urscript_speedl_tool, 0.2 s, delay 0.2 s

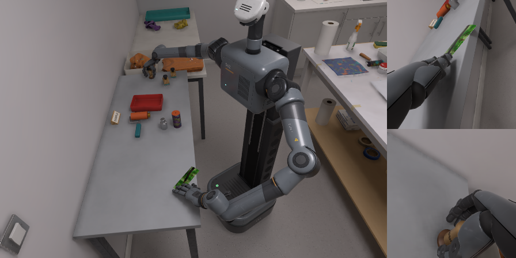R -388 964 1609, -3 100 -3, -98 -2 20, 42, tips 17 17 124, 26 76 125, 6 76 125, -13 40 67. L -62 1017 562, -21 98 1, 66 15 -73, 27, tips 59 -103 74, 33 -141 98, 6 -152 103, -22 -144 97. Base. Camera 1873, -4 69 72, 100 6 0

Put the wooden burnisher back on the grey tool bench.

speedl(in_tool([0.000, 0.000, 0.000, 0.00, 0.00, 0.00]), a=5) # right
rq_move(143) # right
set_thumb([0.000, 0.000, 0.000]) # right
set_index([0.000, 0.000, 0.000]) # right
set_middle([0.000, 0.000, 0.000]) # right
set_ring([0.000, 0.000, 0.000]) # right
speedl(in_tool([-0.020, 0.010, -0.001, 0.07, 0.08, 0.56]), a=5) # left
rq_move(194) # left
set_thumb([0.000, 0.000, 0.000]) # left
set_index([0.000, 0.000, 0.000]) # left
set_middle([0.000, -0.010, -0.015]) # left
set_ring([0.000, 0.000, 0.000]) # left
set_base([0.000, 0.000, 0.00])
